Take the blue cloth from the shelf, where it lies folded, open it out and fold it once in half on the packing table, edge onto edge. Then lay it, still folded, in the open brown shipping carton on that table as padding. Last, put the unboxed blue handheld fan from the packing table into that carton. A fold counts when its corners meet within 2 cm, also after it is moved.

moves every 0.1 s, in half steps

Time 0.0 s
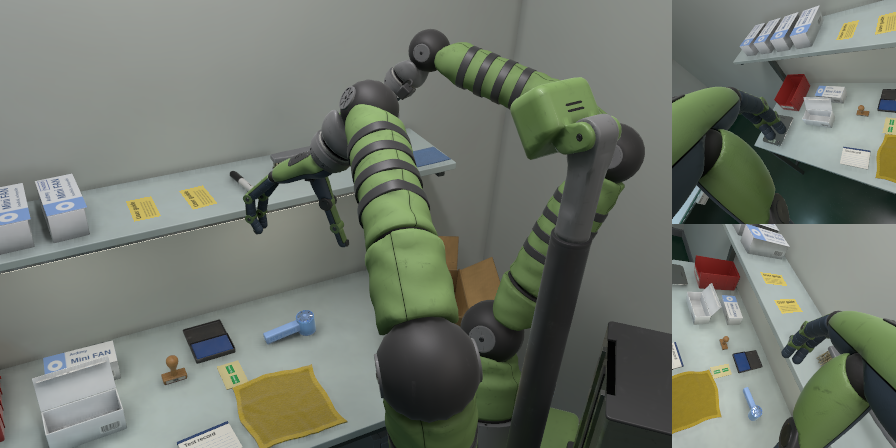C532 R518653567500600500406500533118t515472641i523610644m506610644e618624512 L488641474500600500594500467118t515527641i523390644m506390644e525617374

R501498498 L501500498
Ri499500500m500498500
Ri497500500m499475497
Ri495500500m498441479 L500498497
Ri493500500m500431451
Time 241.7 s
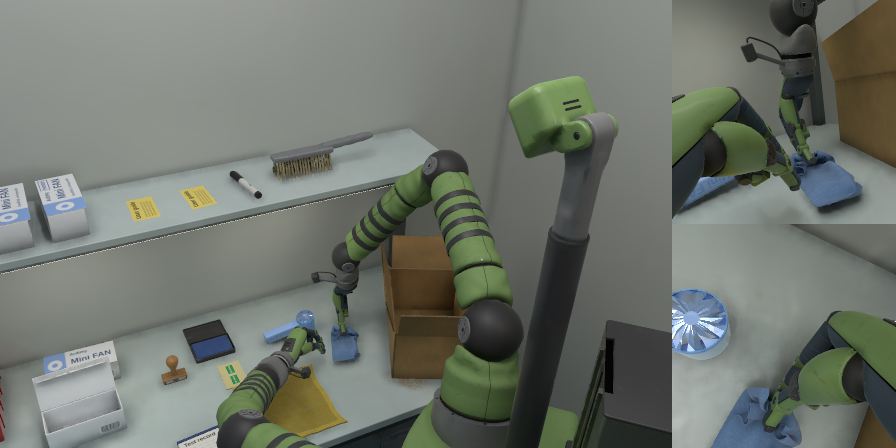C532 R508813616509591461493540591000t516525647i515542644m506535574e564677593 L493804584552567553502561421000t517460645i515448646m507467576e464738453

Lt498504499m500500502
Lt498503499m500499501
L501498498
Lm500499501
hold
Lt499504499
Li500504499
hold
Li500503499
Lt498505499m500500502
hold
hold
Lm500499502
hold
hold
hold
hold
hold
hold
hold
hold
hold
hold
hold
hold
hold
hold
hold
hold
hold
Lt499505499
hold
hold
hold
hold
hold
hold
hold
hold
hold
hold
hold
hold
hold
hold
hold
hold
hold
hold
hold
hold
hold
Li500502499
hold
Li500503499
Lm500499500
hold
hold
hold
hold
hold
hold
hold
hold
hold
hold
hold
hold
hold
Li501503499
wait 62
Li500502499
hold
hold
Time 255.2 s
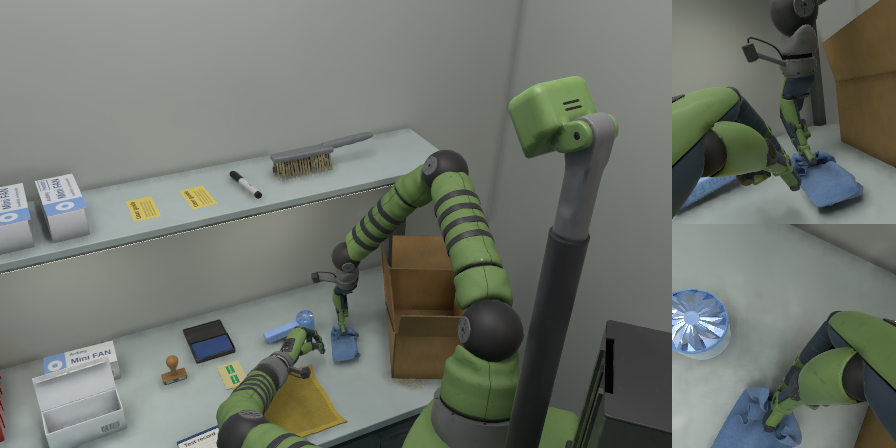C532 R508813616509591461493540591000t516525647i515542644m506535574e564677593 L493804584552567553502561421000t518459645i515447646m507467578e464738453

Li500503499
R500496497 L496496495m500500499
R501490496 L480488483504502505500
R500482493504500501500 L461480469504506511500
R501472486507500500500 L439470455508510516500
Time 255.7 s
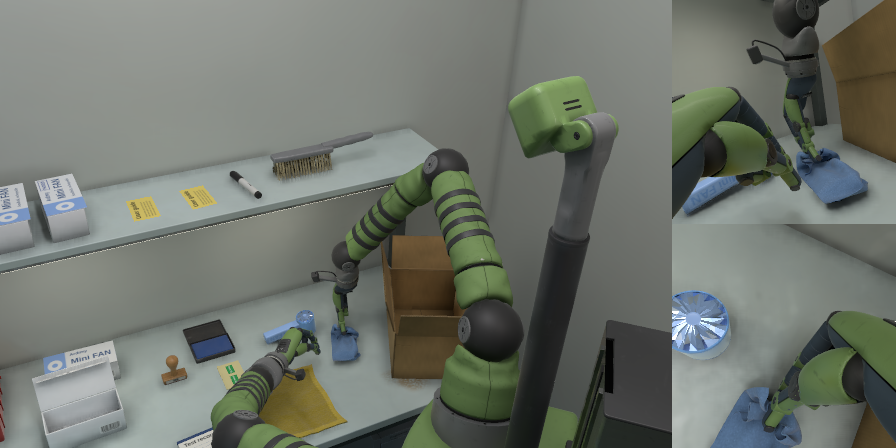C532 R508811615508592462493539592000t516525647i515542644m506535574e564676592 L488802581550568553498562422000t518459645i515447646m507467577e462736451

R502464481510500500500 L424462448508512519500
R501458478510500500500 L415460449511510518500
R501452476510500500500 L413458455510510517500e475462474
R502446467510500500500 L409456465511510516500e484470481
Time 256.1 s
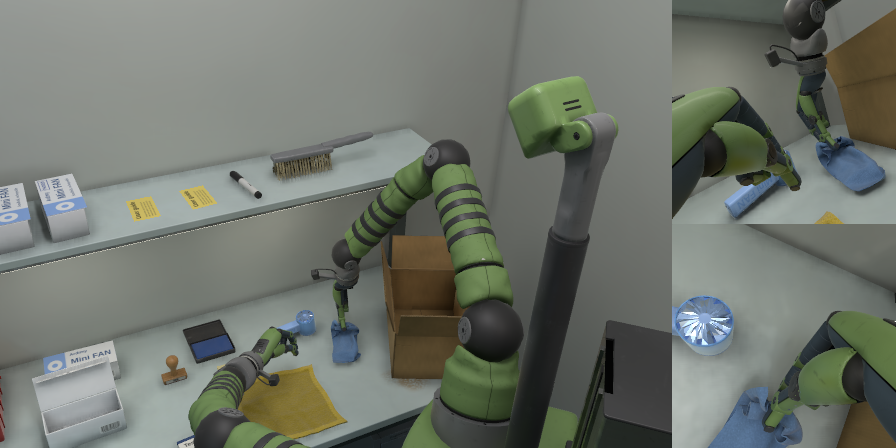C532 R508804612508594467493534594000t516525647i515542644m506535574e563669589 L474796574546570554487566426000t518459645i515447646m507467577e456729445

R503440460510498500500 L406454472509508514500e490476490
R501434451510496500500 L410454480508508513500e499480502
R502430447510496500500 L425460484506506509500
R503428442510496503500 L450472490505504506500
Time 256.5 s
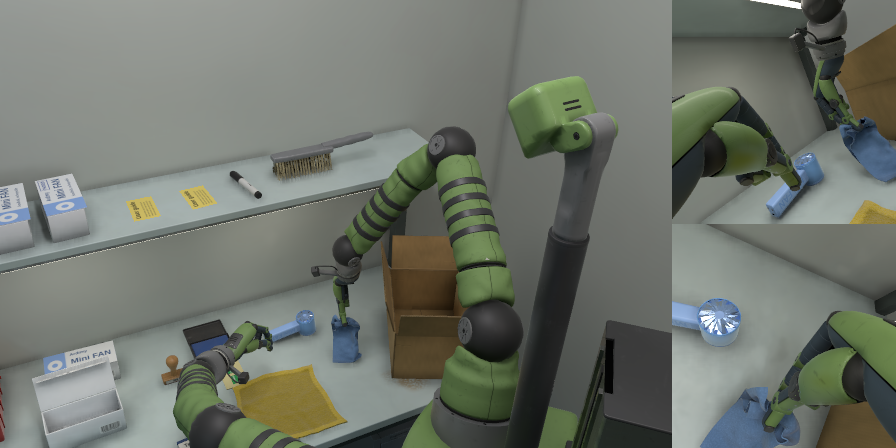C532 R508794605509596473491528596000t516525647i515542644m506535574e564658583 L459789570543571556479568430000t518459645i515447646m507467577e455725444

R503424440510498503500 L473484492
R501422436509498504500
R499418434508496503500
R499412437 L501498498
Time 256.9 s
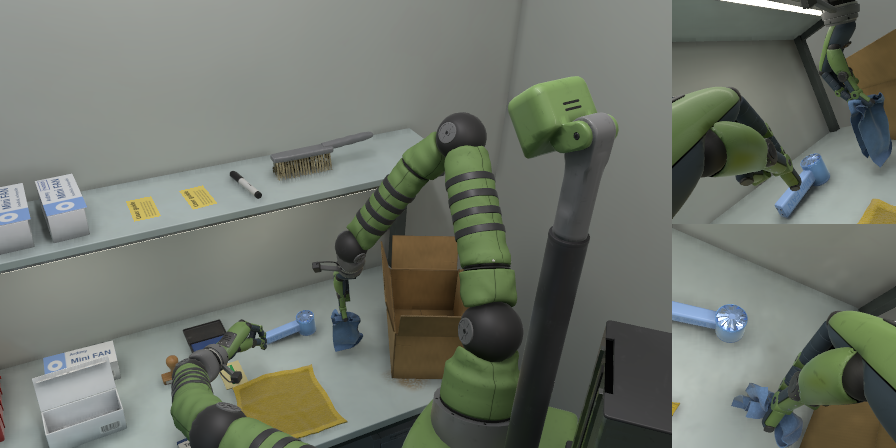C532 R508780595506597479488522597000t516525647i515542644m506535574e567646573 L456788570543571556478569431000t518459645i515447646m507467577e455724444

R501402441503498502500
R504390448500500503500
R503382452499500504500
R504390461499500504500t499506500
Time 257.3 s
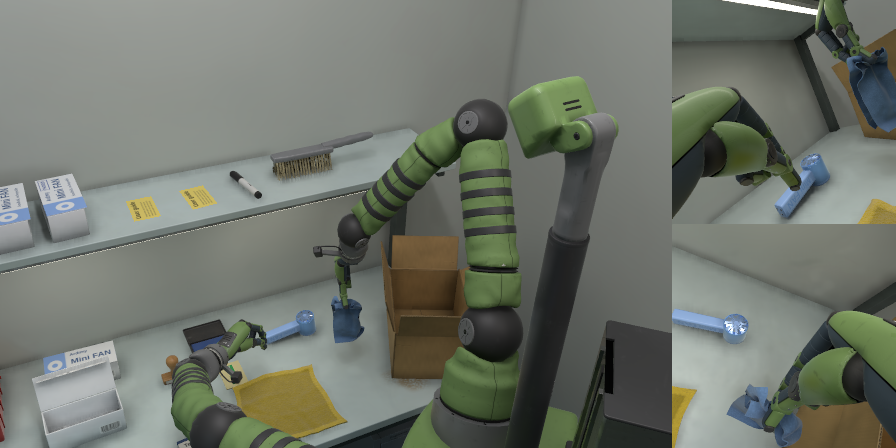C532 R508762586505598480488521597000t516525647i515542644m506535574e573633559 L457788570543571556478569431000t518459645i515447646m507467577e455724444

R506410469499500504500t499507500i501493497m501500497
R504444481t499508500i501492497m501500496
R503472490t499505500i501494498
R501490496m500499497
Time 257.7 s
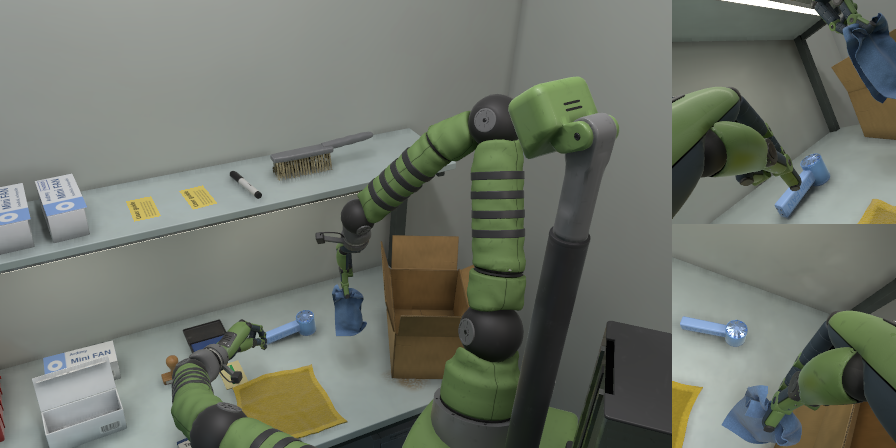C532 R509753583503598479487521597000t516525647i515542645m507535573e577626548 L457788570543571556478569431000t518459645i515447646m507467577e455724444

hold
Rm500499498
hold
hold
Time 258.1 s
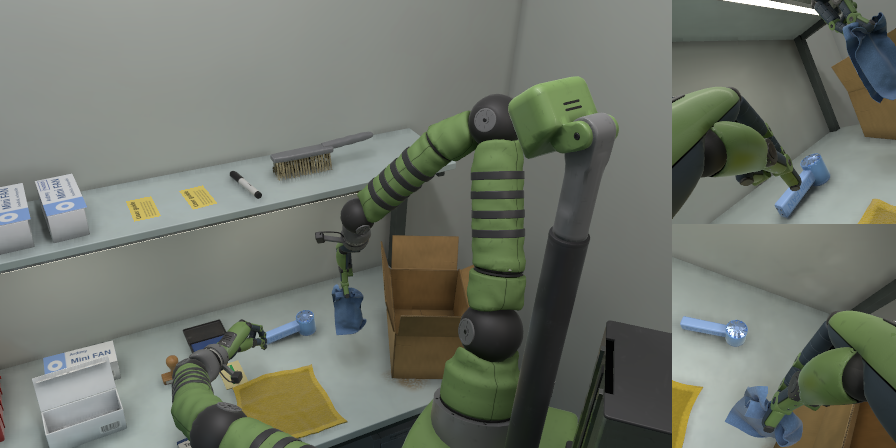C532 R509753583503598479487521597000t516525647i515542645m506535573e577626548 L457788570543571556478569431000t518459645i515447646m507467577e455724444

hold
hold
Li500502499
hold
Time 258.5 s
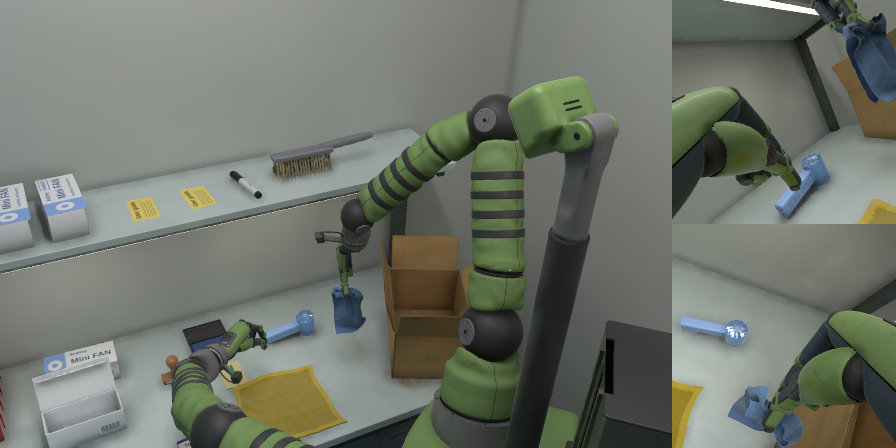C532 R509753583503598479487521597000t516525647i515542645m506535573e577626548 L457788570543571556478569431000t518459645i515447645m507467577e455724444

hold
Li500503499
Lt499505498
hold
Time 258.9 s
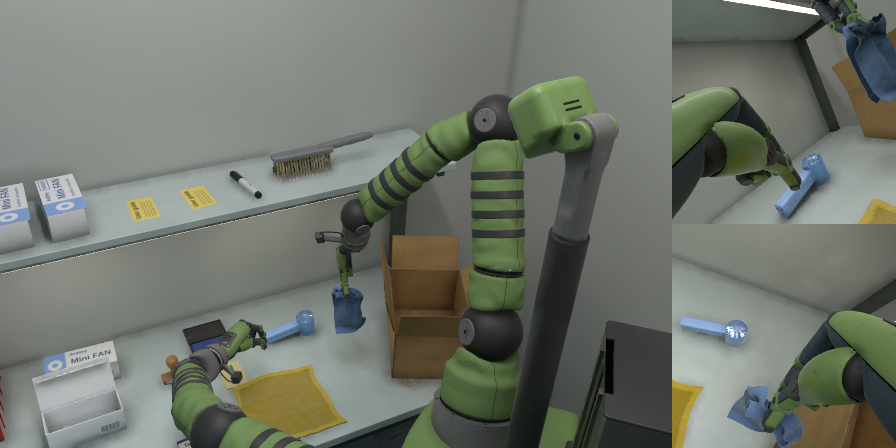C532 R509753583503598479487521597000t516525647i515542645m506535573e577626548 L457788570543571556478569431000t518458645i514447645m507467577e455724444

Li501502499
Lt498508499i500502500
Lt498508499m500500501
Li500503499
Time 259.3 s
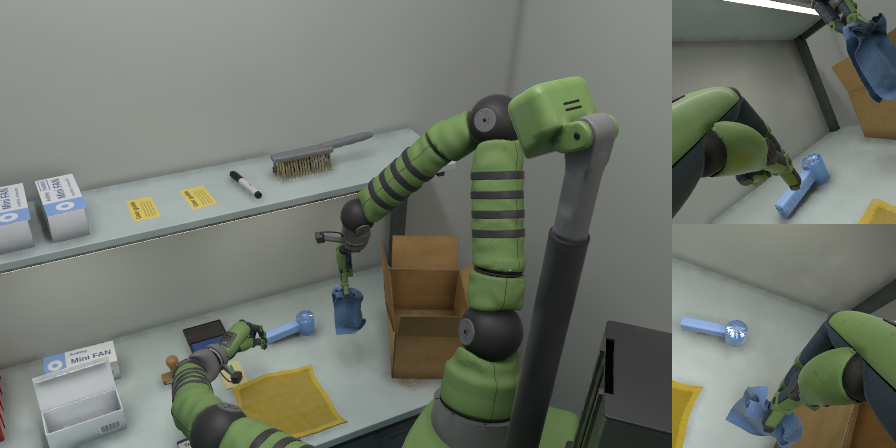C532 R509753583503598479487521597000t516525647i515542645m506535573e577626548 L457788570543571556478569431000t518459645i514447646m507467578e455724444

Li500502499
Lm500499501
Lt498506498i500502499
hold
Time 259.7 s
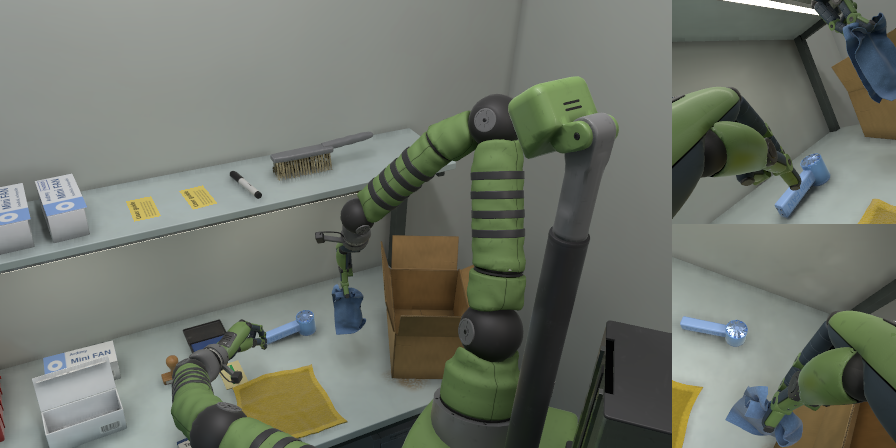C532 R509753583503598479487521597000t516525647i515542645m506535573e577626548 L457788570543571556478569431000t518458645i514446646m507467578e455724444

hold
hold
hold
hold
hold
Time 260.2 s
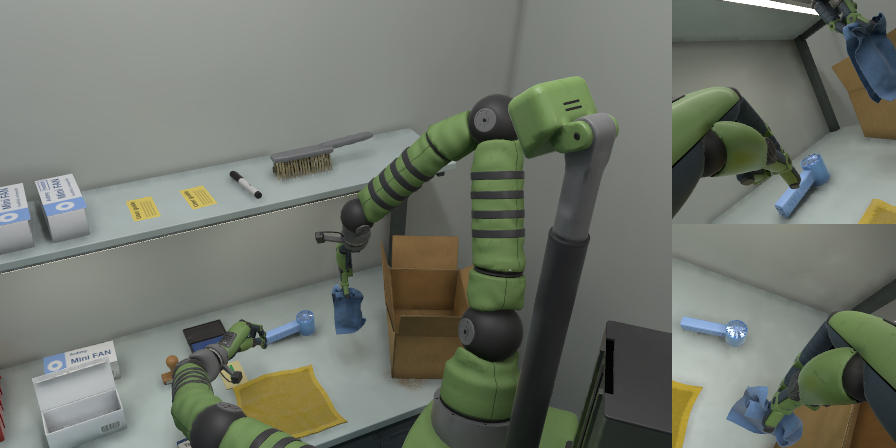C532 R509753583503598479487521597000t516525647i515542645m506535573e577626548 L457788570543571556478569431000t518457644i514446646m507466578e455724444

Lm500500499
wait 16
Li500503500
hold
Lt498509499i500502500m500500501
Lt498510499i500501500
Lm500500502
Lm500500502
hold
Lm500499502
hold
hold
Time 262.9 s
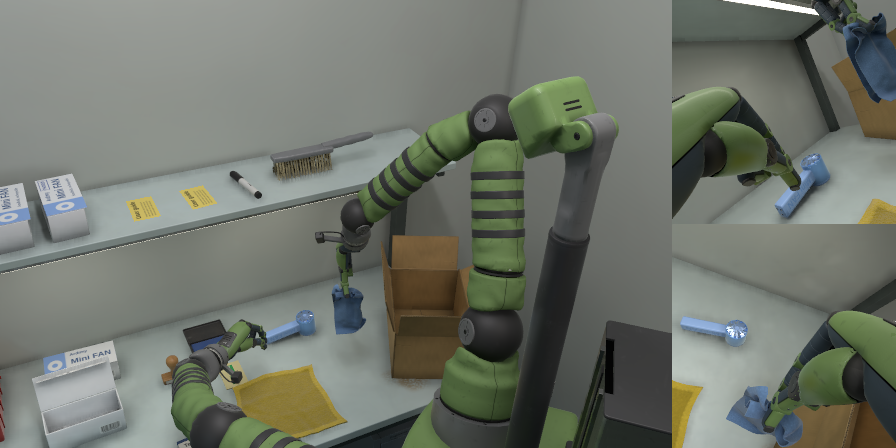C532 R509753583503598479487521597000t516525647i515542645m506535573e577626548 L457788570543571556478569431000t516459645i514446647m507467579e455724444

Lt498507499
hold
hold
hold
Lt497507499
hold
hold
hold
hold
Lt497506499
hold
hold
hold
Lm500500501
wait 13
Lt497505499
hold
hold
hold
hold
hold
hold
hold
hold
R502494497
R505476494
R509452492499504502500
R515418486499506502500
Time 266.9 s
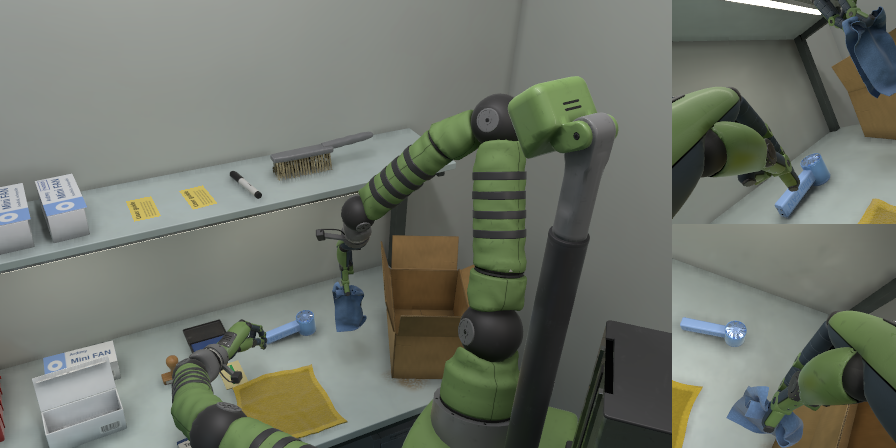C532 R509750583503598479488521597000t516525647i515542645m506535573e579625545 L456788570543571556478569431000t516459645i514446647m507467580e455724444

R522390484499508502500
R526372482498508499500
R532366484498508499500e544470388
R547372490497508500500t499506500i501494497
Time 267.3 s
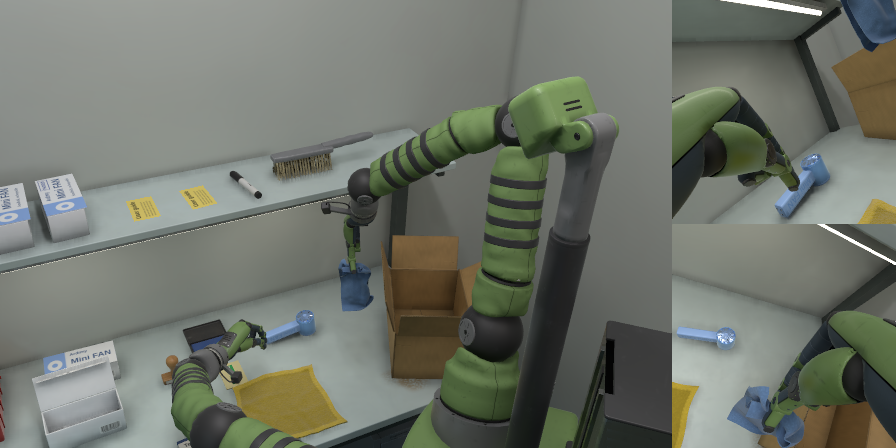C532 R513730581502598478493522597000t516525647i515542645m506535573e587619527 L457788570543571556478569431000t516459645i514446647m507467580e455724444

R567382500496508499500t499507500i501493497
R589404514496508499500t499506500i501495497
R607428527496506499500
R621454538494504501500
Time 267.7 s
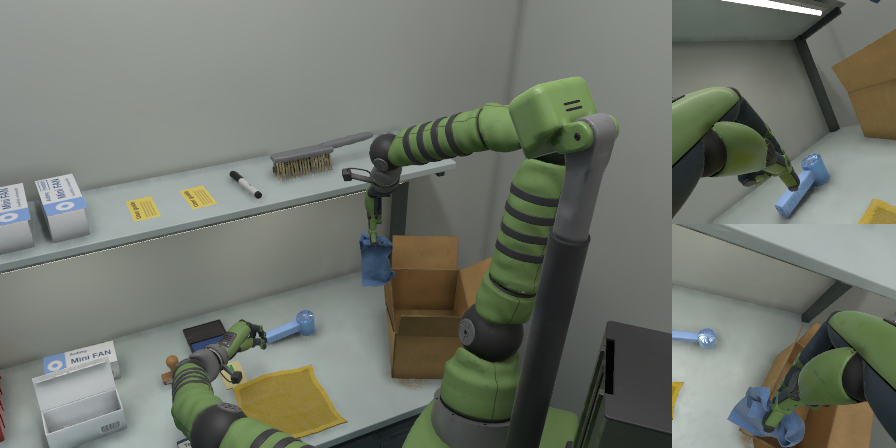C532 R526713583500597476497524597000t516525647i515542644m506535573e595617511 L457788570543571556478569431000t516459645i514446647m507467580e455725445

R629472544494502501500t499506500i501493497
R633484546494502498500t499507500i501492497m501500497
R630490547494502498500t499508500i501491496m501500496
R627506544t499509500i501490496
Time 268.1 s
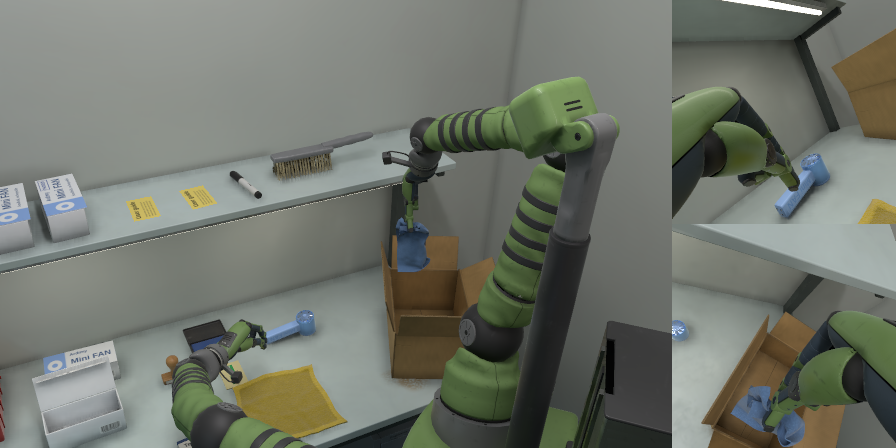C532 R548709591500596473499527596000t516525647i515542644m507535573e600617505 L457788570543571556478569431000t516459645i514446647m507467580e455725445

R618526536494502498500t499511500i502490495
R596558522i502489495m500500496
R570584507495502496500
R541602495495500496500
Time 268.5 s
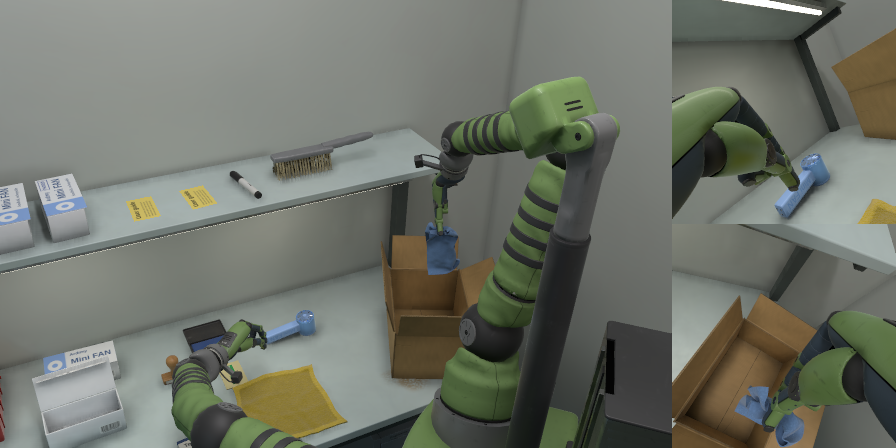C532 R565717596500595469500531595000t516525647i515542644m506535572e601618507 L457788570543571556478569431000t516459645i514446647m507467580e455725445

R522608487495500496500t500510500i502491496
R510610483495500496500t499506500i501494497m500500496
R506610479495500496500t499505500m500500497
R504610478m500500499
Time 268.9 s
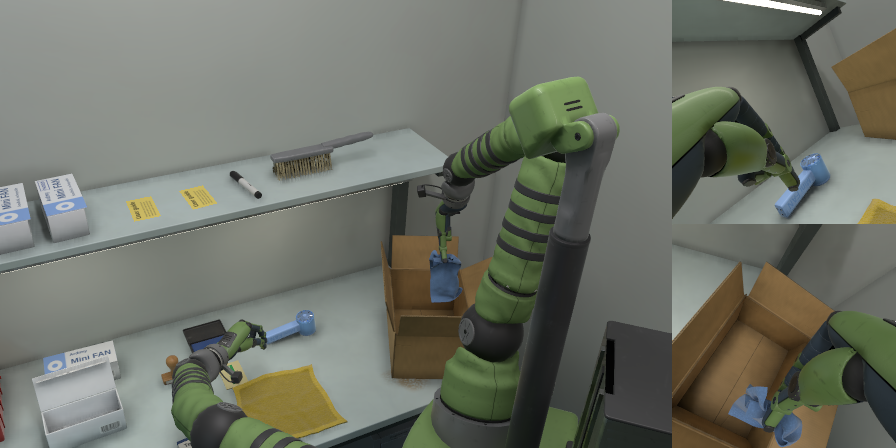C532 R568736594502594466501534594000t516525647i515542644m506535571e597618517 L457788570543571556478569431000t516459645i514446647m507467580e455725444

R504610478497500498500
R504610478497500498500m500499500
R504610481495500496500
R503606482
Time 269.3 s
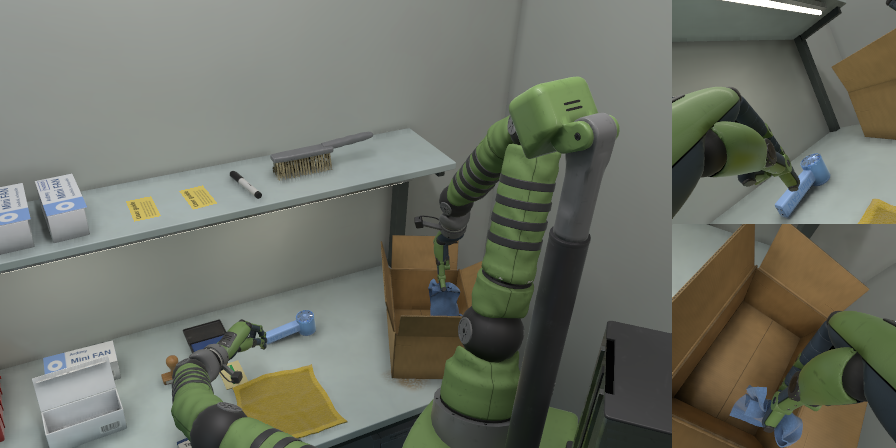C532 R569756591504593464501536593000t516525647i515542644m506535572e591620531 L457788570543571556478569431000t516459645i514446647m507467580e455724444

R504600485497500498500m501500500
R501590486497500500500
R500580490
R500574493
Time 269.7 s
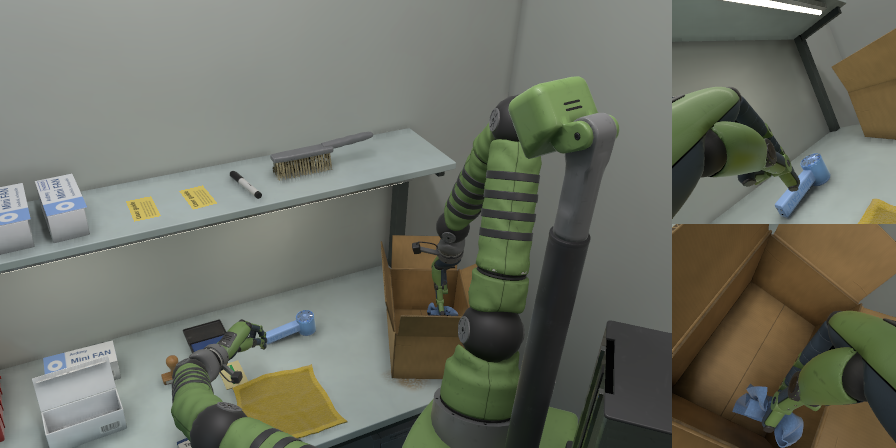C532 R569772589505592462502538592000t516525647i515542644m507535572e587626546 L457788570543571556478569431000t516459645i514446647m507467580e455724444

R500570500500500500500
R500566513
R500562527
R503556540503500500500
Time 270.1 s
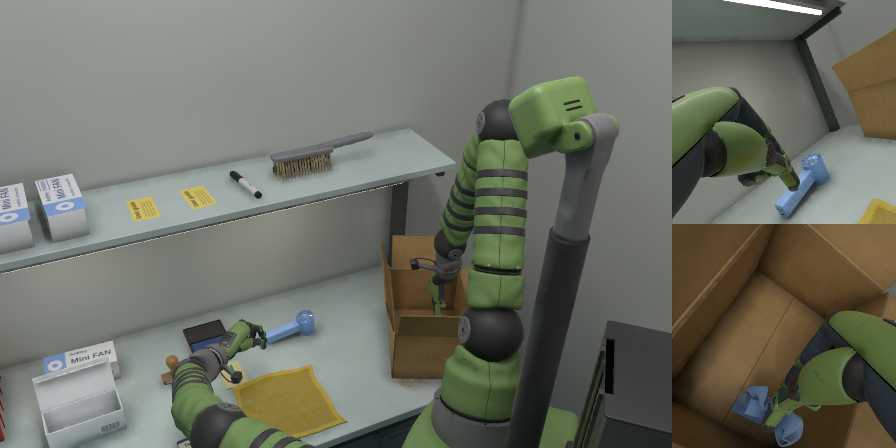C532 R569784590505592461502539592000t516525647i515542644m507535572e583633559 L456788570543571556478569431000t516459645i514446647m507467580e455724444

R501552546504500501500
R501548548507500500500
R501548548
R500546547506500499500
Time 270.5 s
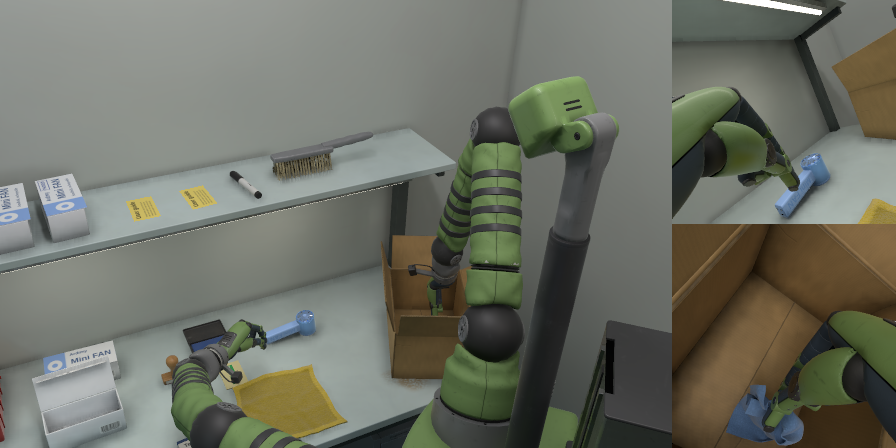C532 R569794599505593463501537593000t516525647i515542644m507535572e584642569 L457788570543571556478569431000t516459645i514446647m507467580e455724444

R501546546504500501500
R501544543506500499500
R502544541507500500500
R502542541
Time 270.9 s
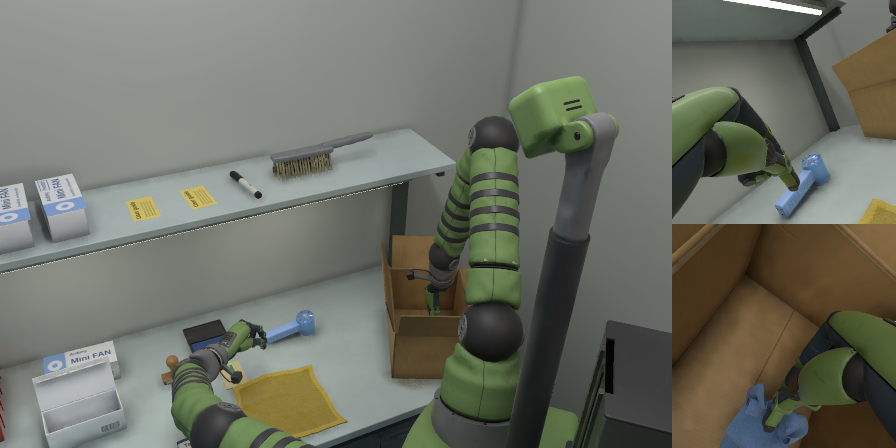C532 R569802607505594466502534594000t516525647i515542644m507535572e585650577 L457788570543571556478569431000t516459645i514446647m507467580e455724444

R500542540506500502500
R500538537
R502534531504500501500
R502522521
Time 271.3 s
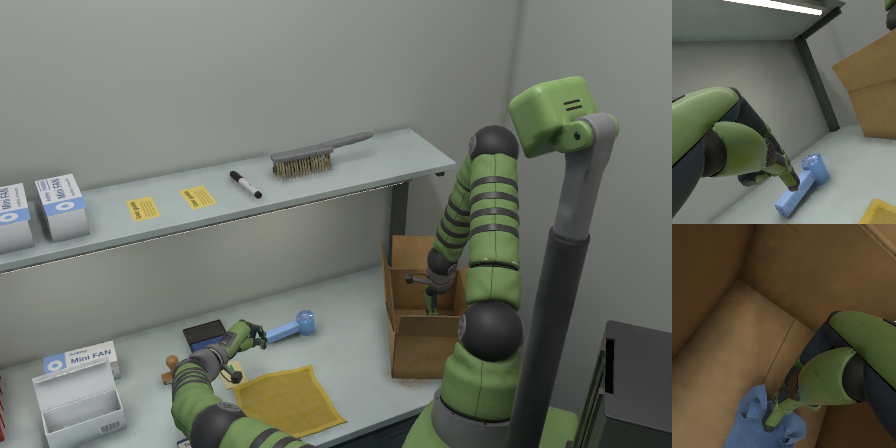C532 R569809614505595468501532595000t516525647i515542644m507535572e587658583 L457788570543571556478569431000t516459645i514446647m507467580e455724444

R500510510503500500500
hold
R501498498
hold
hold
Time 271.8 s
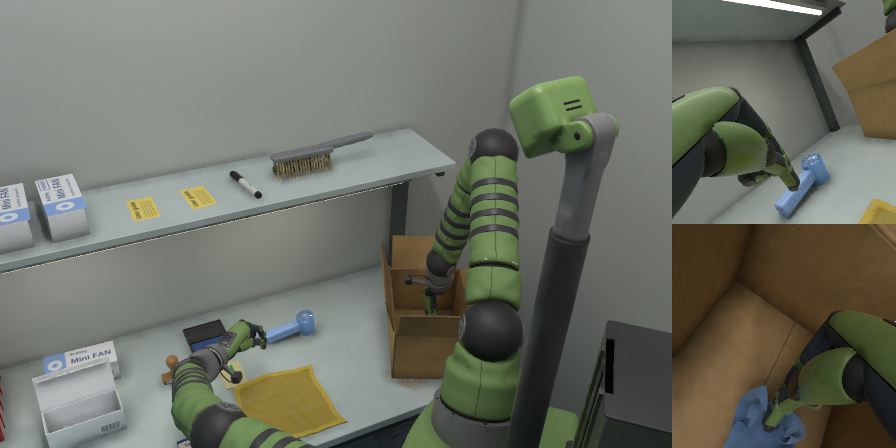C532 R569811615505595469501531595000t516525647i515542644m507535572e587659584 L457788570543571556478569431000t516459645i514446647m507467580e455724444

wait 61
Ri501495498
Rt499503500i500500499m500499502
Rt499498500i500511500m500498505
Rt499495500i499520501m500499504
Rt498494500i499519500m500500503
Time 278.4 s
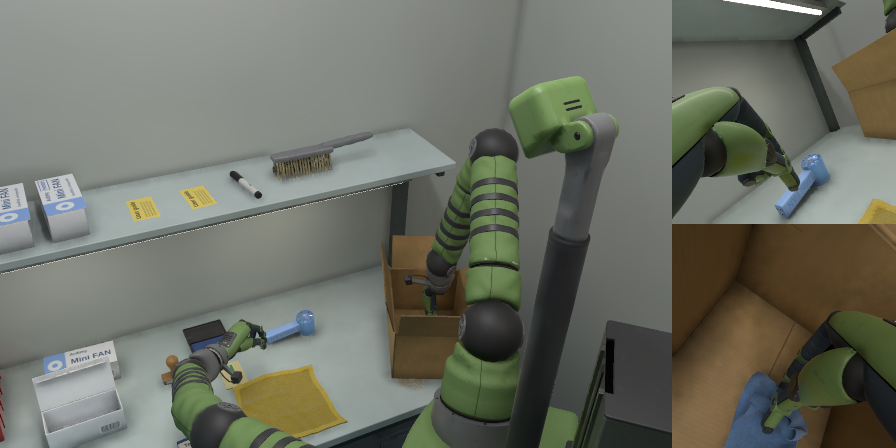C532 R569811615505595469501531595007t517523647i515556645m506534575e587659584 L457788570543571556478569431000t516459645i514446647m507467580e455724444

Rt498496500i500511500m500500503
Ri501503499
hold
Rm500500503
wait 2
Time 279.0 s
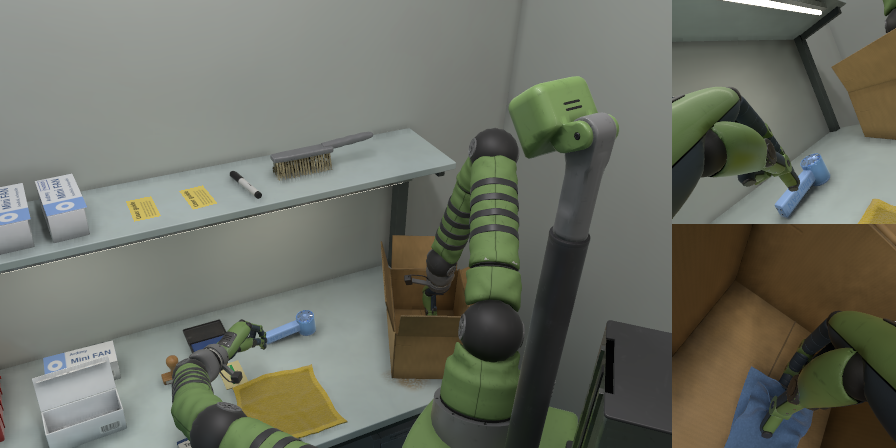C532 R569811615505595469501531595013t516520647i515562644m506534576e587659584 L457788570543571556478569431000t516459645i514446647m507467580e455724444

R501486498m501500503
R502472501
R504458498498500499500
R506450492496500499500m500500503
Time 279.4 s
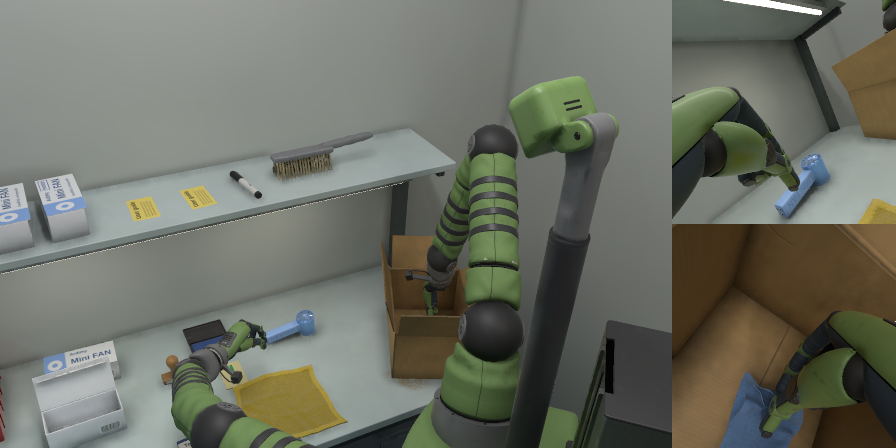C532 R569806615505595468501532595013t517520647i515562644m506533577e586656582 L457788570543571556478569431000t516459645i514446647m507467580e455724444

R508450483493500500500
R510456477490500500500
R508460476490500500500m500500503
R507464480492500501500e458472476
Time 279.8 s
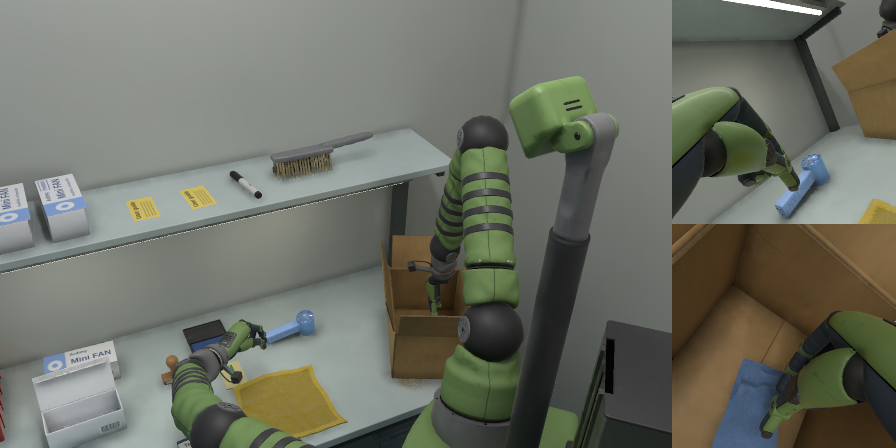C532 R571799612505593463502537593013t516520647i515562644m506533578e579649577 L457788570543571556478569431000t516459645i514446647m507467580e455724444

R505468484493500500500e497478480
R505476484493500500500m501500503
R504484485
R503492490
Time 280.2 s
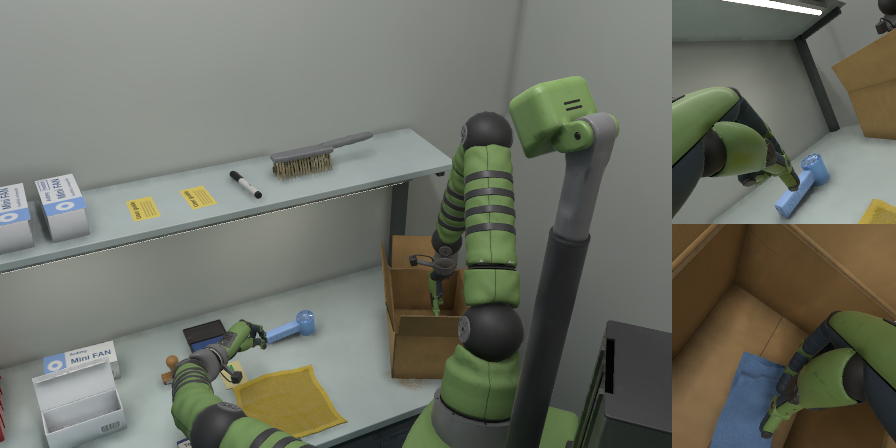C532 R571795610505591460502540592013t517520647i515562644m506533579e580645573 L457788570543571556478569431000t516459645i514446647m507467580e455724444

Rt499500499m500501503
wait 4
Rm500500502
hold
hold
Rt499497499m500500502
hold
hold
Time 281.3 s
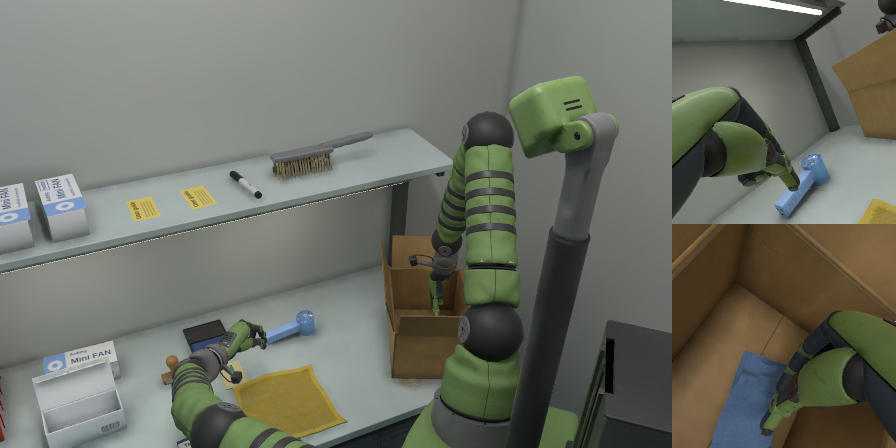C532 R571795610505591460502540591011t517522647i515562644m506534581e580645573 L456788570543571556478569431000t516459645i514446647m507467580e455724444

Rt499497498
hold
hold
hold
hold
hold
hold
Rm500500502
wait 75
Rt498495499
Rm500499500
hold
hold
Rm500500501
hold
hold
Rt499496498
hold
hold
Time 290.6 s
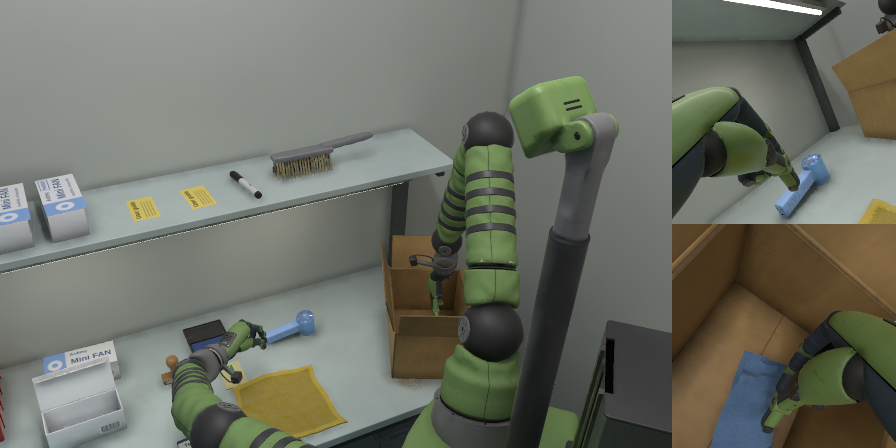C532 R571795610505591460502540591009t517524647i515562644m506534582e580645573 L456788570543571556478569431000t516459645i514446647m507467580e455724444

hold
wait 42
R500470487502502501500 L489480474492496501500
R495440476504502501500 L475462449482492504500
R493406465508500503500 L460444420474488505500
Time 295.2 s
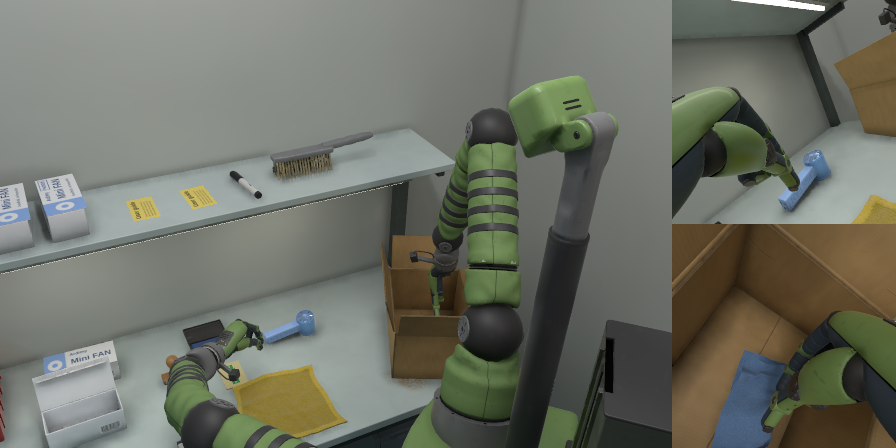C532 R571789608505592461502539592008t517524647i515562644m506534582e582642570 L454785565541574553479564426000t516459645i514446647m507467580e453719441

R490390460510500503500 L455436407469488504500e468374426
R491384461510500503500 L449436397469486504500
R490384463509500502500 L448436396469486504500
R490388467509500502500 L443442395469484504500
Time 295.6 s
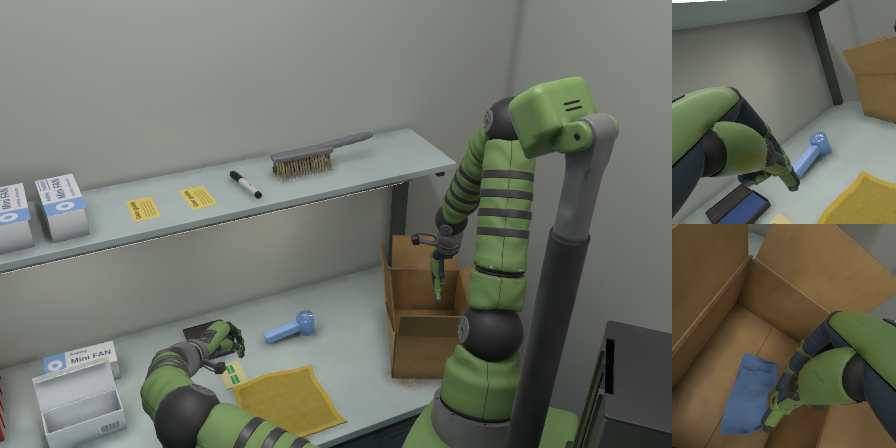C532 R569770602503594467501533594008t517524647i515562644m506534582e586629552 L445775548535584542485549414000t516459645i514446647m507467580e448697428

R490390473508498503500 L442444394470484503500
R486392479509498504500 L437450393472484504500e515396449
R482394484509496504500 L436454392475484504500e517408450
R475398486509494504500 L436458395476484502500e521420456
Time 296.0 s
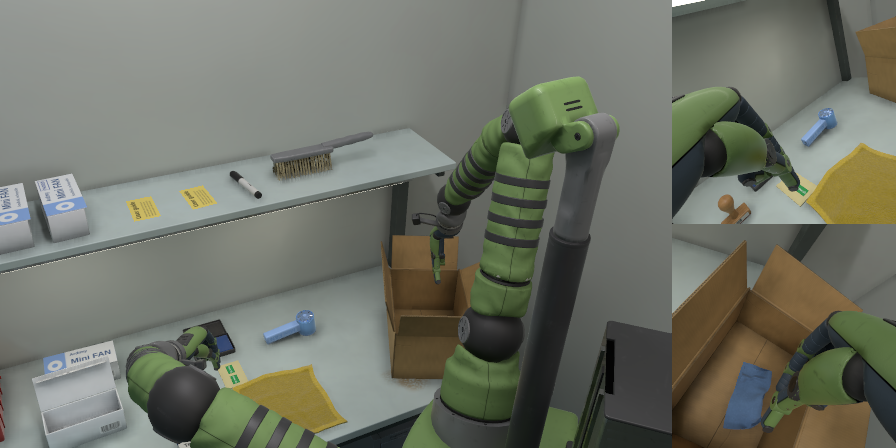C532 R566752599502596472499528596008t517524647i515562644m506534582e589620532 L434767529529590531493535406000t516459645i514446647m507467580e450678419

R468406489509494504500 L439462402476484502500e522428464
R458428489509492504500 L453470425482488501500e521446478
R445452484510492503500 L471480451e518464493
R422476477509488502500 L488492476494496501500e510482503
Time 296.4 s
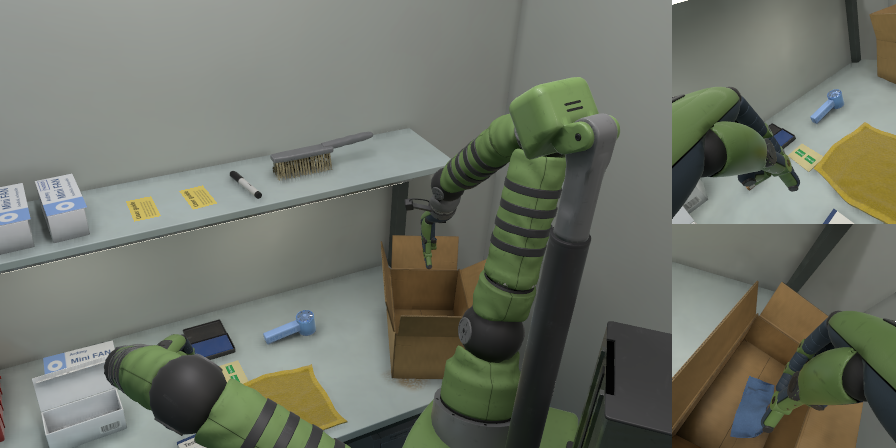C532 R558740597501598478494522597008t517524647i515562644m506534582e592618520 L426763517527593524499525403000t516459645i514446647m507467580e453668414

R400488473509486502500
R383492470509484502500 L500498497
R373496470509484502500
R370496473506484502500
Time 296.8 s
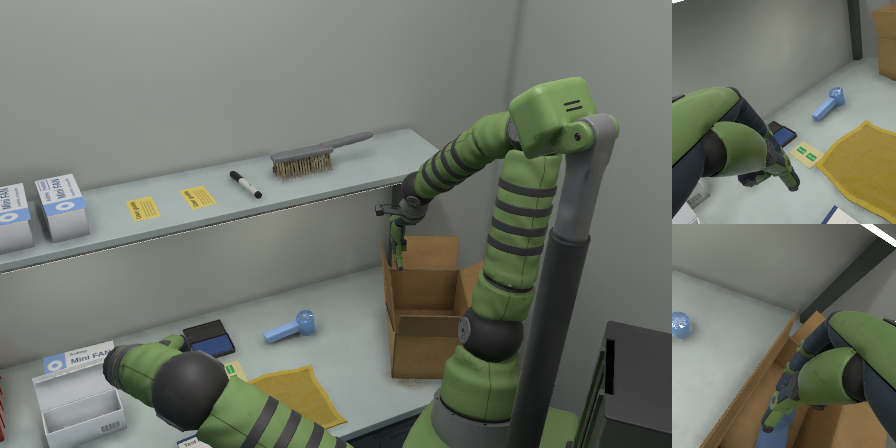C532 R538739593503599483485517597008t517524647i515562644m506534582e589617521 L426763516526593524500525403000t516459645i514446647m507467580e454667414

R368498479506484502500
R373502490508482503500
R378512499508482503500
R384532508508482503500
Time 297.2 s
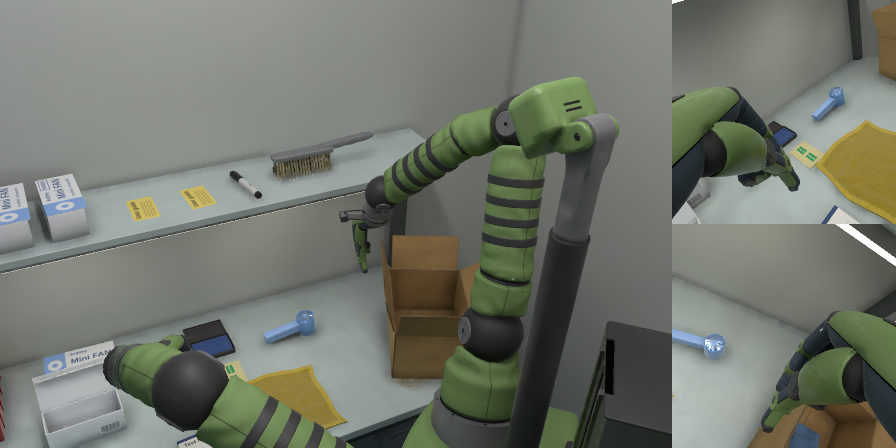C532 R517741592504599487475513596008t517524647i515562644m506534582e585620532 L426763517526594524500525403000t516459645i514446647m507467580e454667414

R389552512508484503500
R396572515508484503500
R401584516506484505500m499500501e448576633
R410590517506486505500e444584628
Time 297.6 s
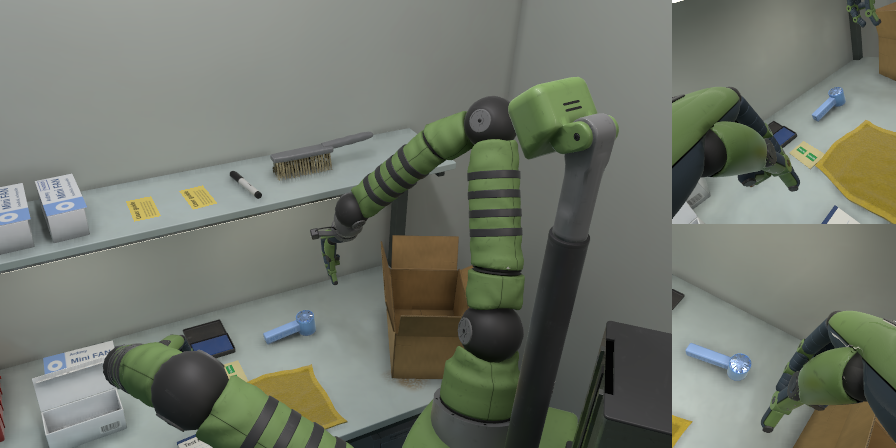C532 R498753595504600491466510593008t517525647i516562644m505534582e577629553 L425763517526594524500525403000t516459645i514446647m507467580e454667414

R414592521506488505500m500500501e442592619
R421592529505490504500m500500501e438594606
R427596535503492502500e438598596
R435598544503492502500e441600586
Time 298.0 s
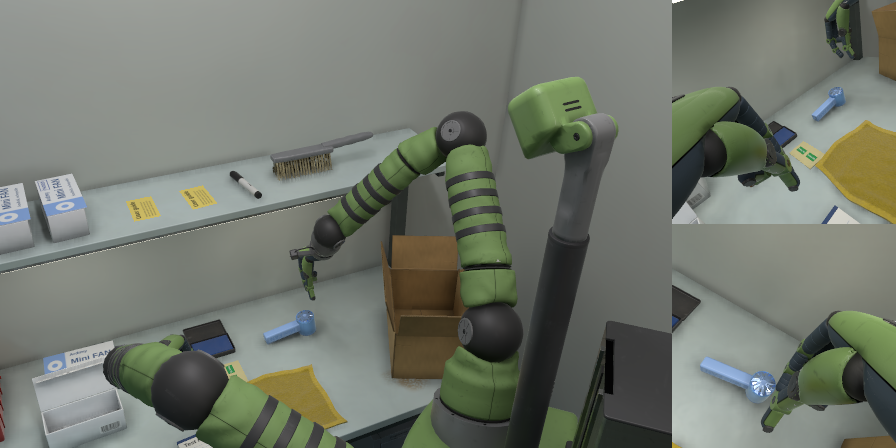C532 R485770601503600493460507592008t517525647i516563644m505534583e566645572 L426763517526594524500525403000t516459645i514446647m507467580e454667414

R443596547503492502500e445600574
R457584545e456588559
R468566536504496501500
R483540522m500500499
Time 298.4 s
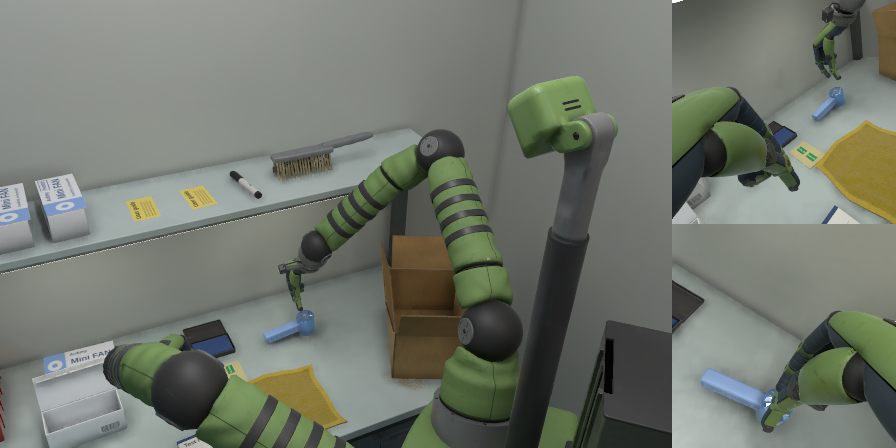C532 R477784608503600495457506590008t517525647i516563644m505534583e558660583 L426763517526594524500525403000t516459645i514446647m507467580e454667414

R493518510t499494499m500500499
hold
hold
Rt499496499
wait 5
Rt498491500i500507501m500500505
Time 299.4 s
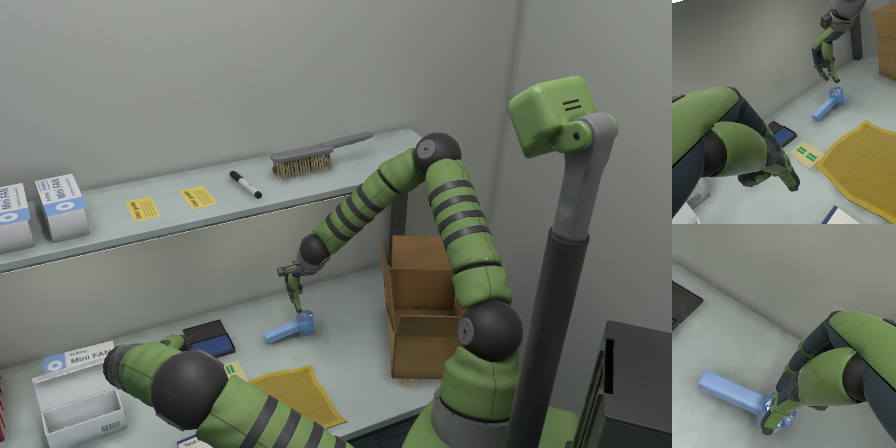C532 R476786609502600496457505590010t517523647i516563644m505534582e557662584 L426763517526594524500525403000t516459645i514446647m507467580e454667414

Rt499484501i501522503m500506526
Rt499463498i503531503m499530551
Rt500460494i507537499m500568554
Rt500473496i507528497m501563535
